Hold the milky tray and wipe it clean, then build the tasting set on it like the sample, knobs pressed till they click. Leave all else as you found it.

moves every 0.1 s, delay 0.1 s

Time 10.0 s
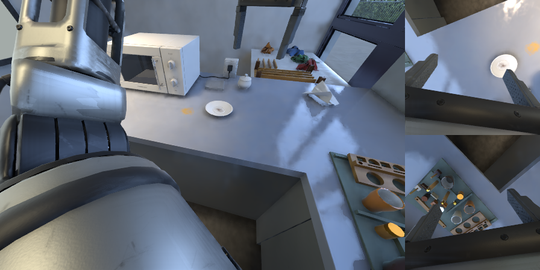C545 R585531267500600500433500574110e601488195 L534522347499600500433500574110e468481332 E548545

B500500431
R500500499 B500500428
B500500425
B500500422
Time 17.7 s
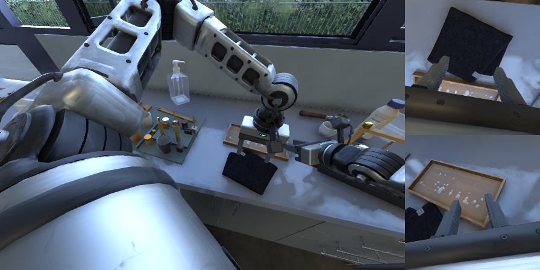C545 R578590333481557580597500523041e606532225 L540588316500600500407500537073e481503342 E548545

R500522500 L503536507e506529508
R500521500 L502536505
R500518500 L501531502e506521504
R501513500 L500523501e500521505
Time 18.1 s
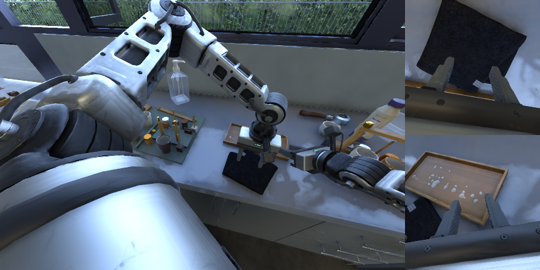C545 R577599333481557580597500523041e605539225 L541603319499600500407499537060e484514345 E548545

R500507500 L500512501
hold
hold
L500504501500500500490
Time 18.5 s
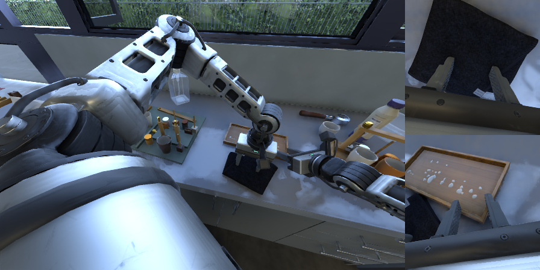C545 R577602333481557580597500523041e605541226 L541607319500600500407500537060e484517346 E548545

L500504501500500500490
L499504500500500500490
L499504500500500500490
L499504500500500500490
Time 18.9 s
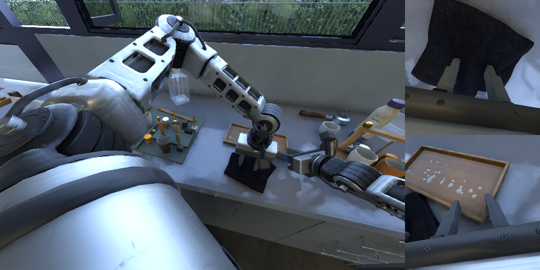C545 R577602333481557580597500523041e605541226 L541607319500600500407500537041e484517346 E548545

L499504500500500500490
L499504500499500500490
L499504500499500500490
L499504500500500500490
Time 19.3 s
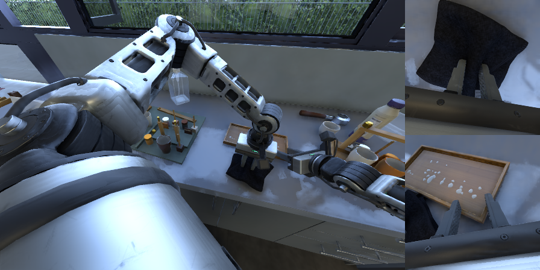C545 R577602333481557580597500523041e605540226 L541606319500600500407500537023e484517346 E548545

L499504500500500500490
L499504500500500501492
L499504500500500501492
L499504500500500500493
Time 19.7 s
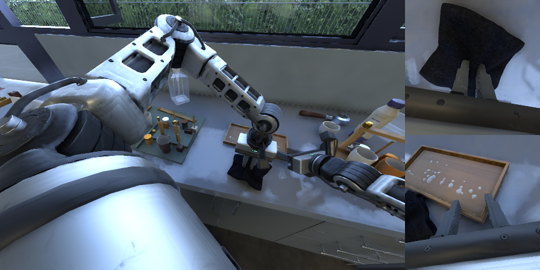C545 R578602333481557580597500523041e605540226 L541606319500600501407500537013e484517346 E548545

L499504500499500500493
L499504500499500501494
hold
hold
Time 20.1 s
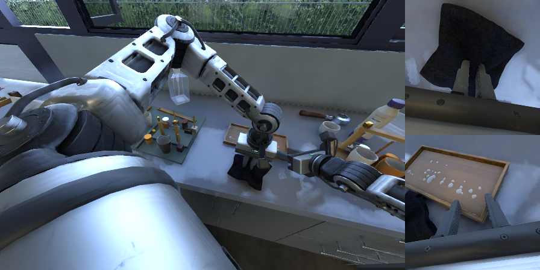C545 R578602333481557580597500523041e605540226 L541606319500600500407500537012e484517346 E548545

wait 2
R501502500
R501505500
R500507500
R500510500
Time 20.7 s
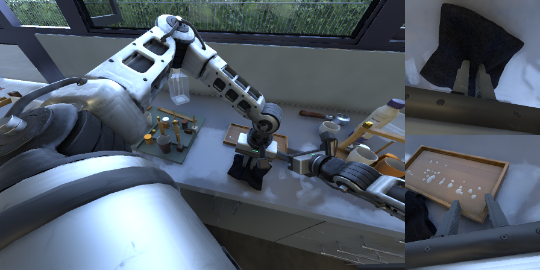C545 R578602333481556580597500523041e605541226 L541606319500600500407500537012e484517346 E548545

hold
hold
R500511498 L496489493
R500512498 L494472488500500500500
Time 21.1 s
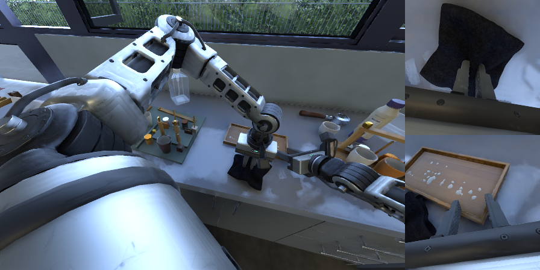C545 R578602334481555581597500523041e605542225 L541605318500600500407500537012e483516346 E548545

R500513497 L497458494503500499500
L500452506506500498500
L502459526507500497500
R500514498 L502472542508500497500e479486499
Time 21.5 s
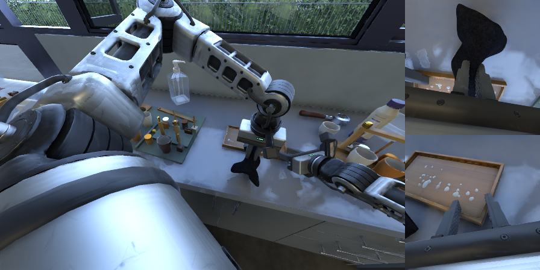C545 R578602334481555581597498523041e605543225 L540586321504600508407501538012e476507345 E548545

L501485552509499497500
L501496556509499497500
L501507556509500497500
L501517551509500497500
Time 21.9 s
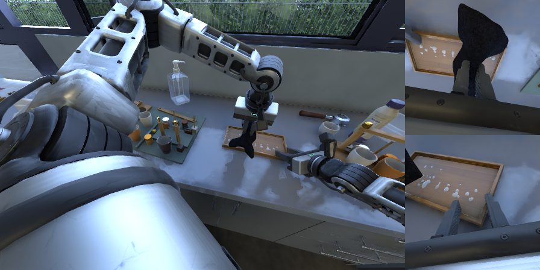C545 R578603334482555582597498523041e605543225 L540583344508598520407500537012e469507346 E548545

L501531535507500497500e497522506
L501542519506500498500e503526506
L501541508e507520504
L501532502e505518503
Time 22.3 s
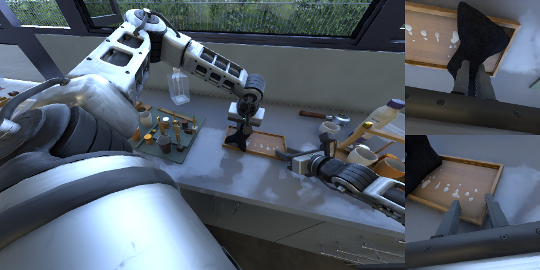C545 R578602334482555582597498523041e605544225 L540599355511595529407500537012e469516348 E548545

L501518500
hold
hold
hold
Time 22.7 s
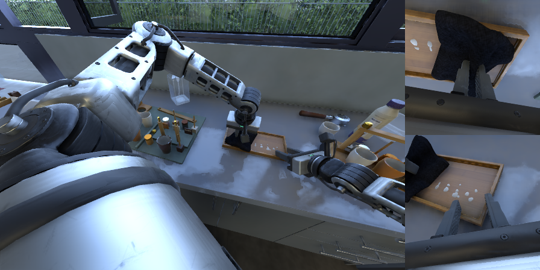C545 R578603334482555582597498523041e605544225 L540603355511595529407500537012e470519349 E548545

hold
L501502501
L501503502
hold
L501502501
hold
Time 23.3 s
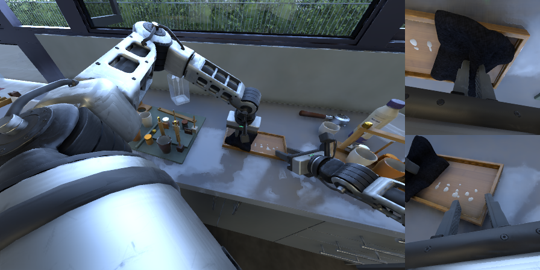C545 R578603334482555582597498523041e605544225 L541603355511595529407500537012e470520349 E548545

hold
L508502498
L522503493
L531503489499500497500
L531502488497501491500
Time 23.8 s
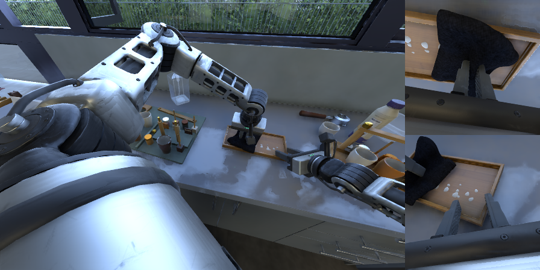C545 R578603334482555582597498523041e605544225 L548604352513595528407501537012e477520348 E548545

L528503490494503486500
L526503491493503484500
L525503492493503483500
L525503491493503481500
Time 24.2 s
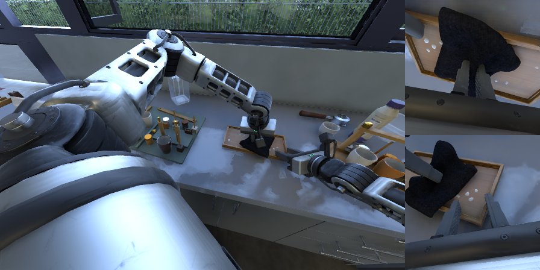C545 R578603334482555582597498523041e605544225 L560604347534592519411524540012e476524348 E548545

L525503491493503481500
L525503491493503482500
L525503491493503482500
R499514497 L525504491493504481500
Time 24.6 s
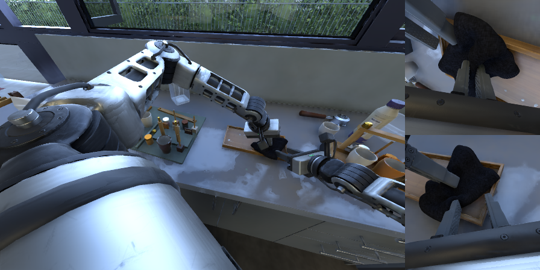C545 R578603334482555582597498523041e605544225 L571603343558581509423551540012e473530349 E548545

L522504491493503484500
R499514497496501502497 L518504492495502488500
L515504500497501493500
L514504514498501497500
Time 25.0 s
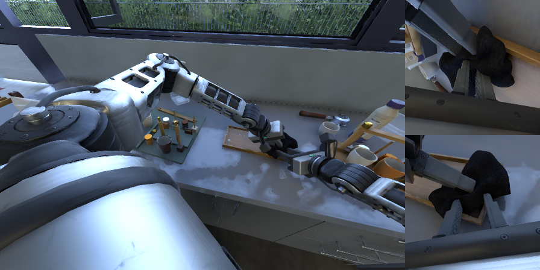C545 R579603334482555582597498522038e606544225 L578603341572570502435566538012e473536349 E548545

L510504523499500500500
R498515498496500501500 L500504524501499504500
L489504520503498509500
R499514497496500501503 L482505516505497514500
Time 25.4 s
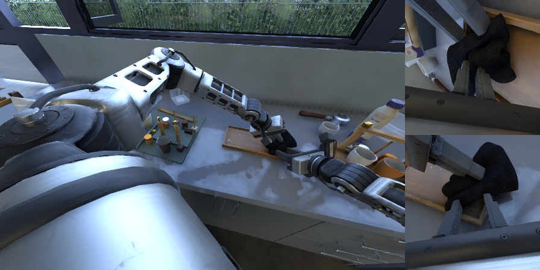C545 R578603334482555582597498523038e605544225 L579603349568573503431562538012e477531349 E548545

R499515497 L478506512506497516500
L476506511506497517500
L475506512506497518500
L475506511506497518500
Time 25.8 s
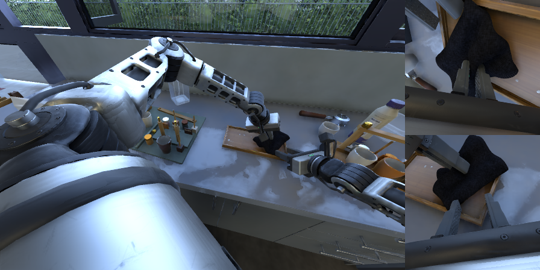C545 R578603334482555582597498523041e605544225 L569603353549586513418541540012e477525348 E548545

L475506511506497518500
L475506511506497519500
L475506511507497519500
L475506511507497518500
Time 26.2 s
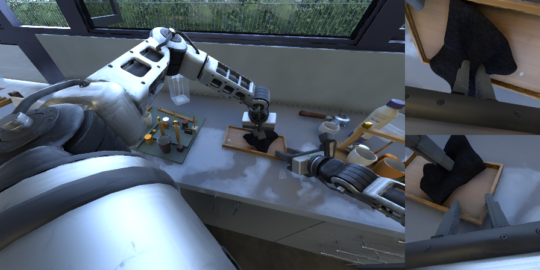C545 R578603334482555582597498523041e605544225 L560604357527594523410516539012e480521348 E548545

L473506513505497515500
L469506514503498510500
L465506515502499506500
L464506516
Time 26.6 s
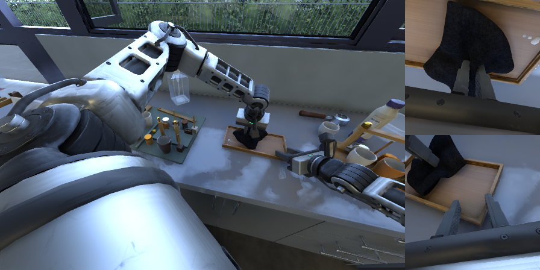C545 R578603334482555582597498523041e605544225 L548604362514595529408502538012e476519348 E548545

L467506512500499503500
L471505506
L475506495
L481506481
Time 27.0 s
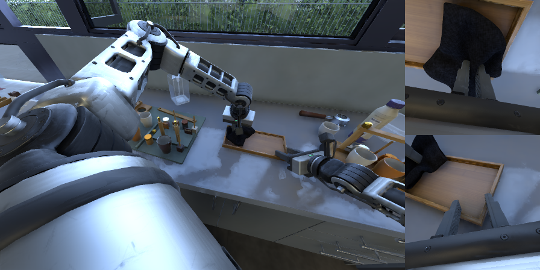C545 R578603334482555582597498523041e605544225 L537604363514595529407502538012e465519349 E548545

L492505477
L507505484
L513505492
L509504497
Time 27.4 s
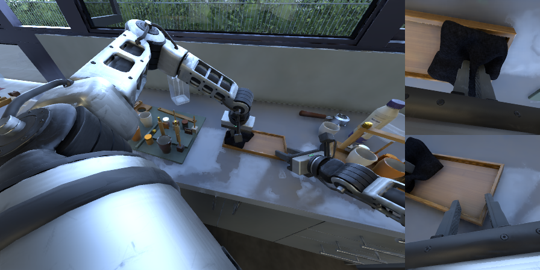C545 R578603334482555582597498523041e605544225 L538604356512595529407500537012e468519349 E548545

hold
L500504500
hold
hold
L500486501e493500500
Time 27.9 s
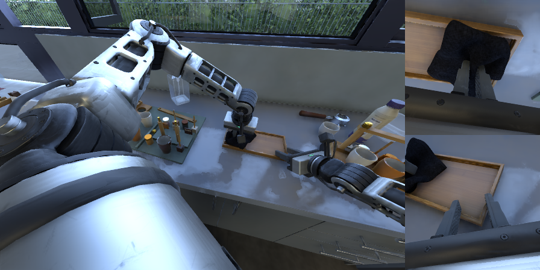C545 R578603334482555582597498523041e605544225 L538604355512595529407500537012e469519349 E548545

L500469500e485497500
L499458495496499501500e488488498
L500457487494499503500
L502470470492500504500
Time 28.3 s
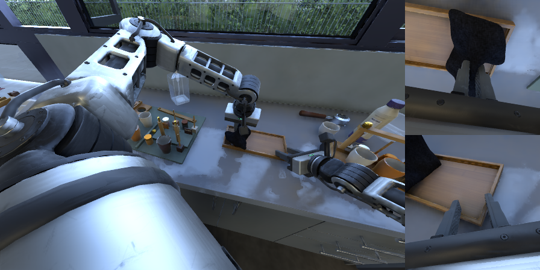C545 R578603334482555582597498523041e605544225 L538590353511596526407501537012e464514348 E548545

L503487455491500504500
L503500448491500504500
L503507447491500504500
L503516450490500504500
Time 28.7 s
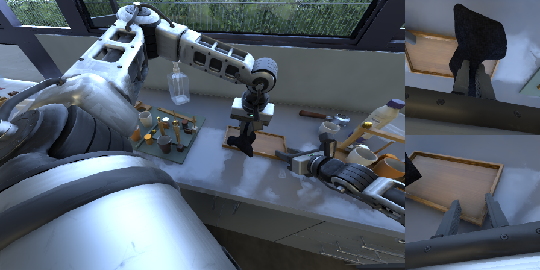C545 R578603334482555582597498523041e605544225 L539584333506599513407501537012e470512347 E548545

L503524455490500504500e524506499
L503534471493500503500
L503541487495500502500
L502537498
